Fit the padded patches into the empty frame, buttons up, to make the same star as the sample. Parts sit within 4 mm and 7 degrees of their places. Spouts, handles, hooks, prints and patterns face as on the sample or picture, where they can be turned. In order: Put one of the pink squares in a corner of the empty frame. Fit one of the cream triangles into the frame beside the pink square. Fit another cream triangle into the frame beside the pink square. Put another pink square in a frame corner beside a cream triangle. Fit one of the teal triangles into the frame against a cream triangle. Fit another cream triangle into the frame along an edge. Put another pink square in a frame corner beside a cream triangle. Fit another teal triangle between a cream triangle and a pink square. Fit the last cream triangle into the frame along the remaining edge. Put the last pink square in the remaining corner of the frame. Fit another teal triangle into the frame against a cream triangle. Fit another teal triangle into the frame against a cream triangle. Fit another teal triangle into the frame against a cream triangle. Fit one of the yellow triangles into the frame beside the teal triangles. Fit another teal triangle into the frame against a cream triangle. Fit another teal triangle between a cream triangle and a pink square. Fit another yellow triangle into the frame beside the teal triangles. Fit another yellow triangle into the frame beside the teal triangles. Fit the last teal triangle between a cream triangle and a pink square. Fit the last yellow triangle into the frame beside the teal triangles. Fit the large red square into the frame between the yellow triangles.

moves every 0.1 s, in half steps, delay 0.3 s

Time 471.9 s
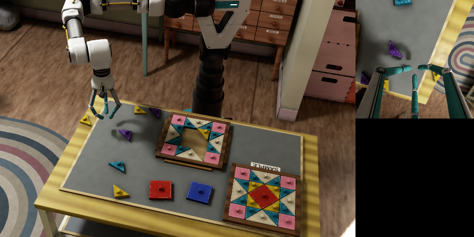C543 R442776545500600500409500541022t500483699i515508699m485509700e415702631

R458552516500490502500
R483538508500492502500
R497526504
R502514502
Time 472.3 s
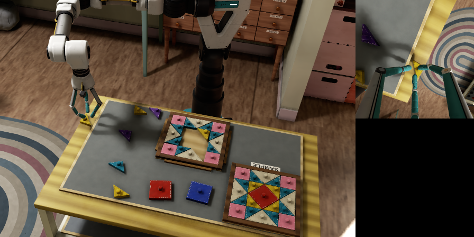C543 R425782551501600500406501535022t500483699i515508699m485509700e414700640

hold
hold
hold
Rt500502500i498499500m502498500
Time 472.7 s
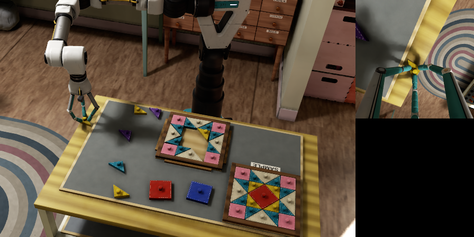C543 R422788552500600500405500532022t500483699i515508699m485509699e414700640

Rt500505500i496498500m504497500
hold
Rt500505500i496498500m504497500
Rt500505500i496498500m505497500
